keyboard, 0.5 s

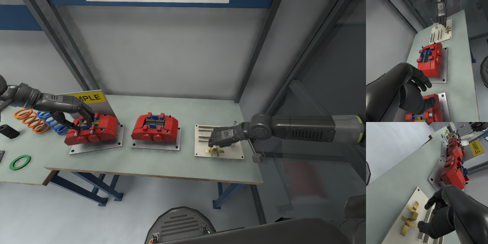R 156 533 321, 0 96 27, -100 0 2, 17, tips 15 24 125, 15 69 125, 6 43 75, -10 40 66, -21 39 59. L -355 364 301, 0 100 1, -88 1 -47, 20, tips 15 -29 125, 21 -64 126, 4 -64 125, -12 -65 122, -28 -67 109. Base. Head -8 48. Camera 603, 0 75 66, 100 0 0

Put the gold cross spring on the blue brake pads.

R> d1 f36 w1 l1 x2 thumb 0 3 0 index 1 -2 0 L> x1
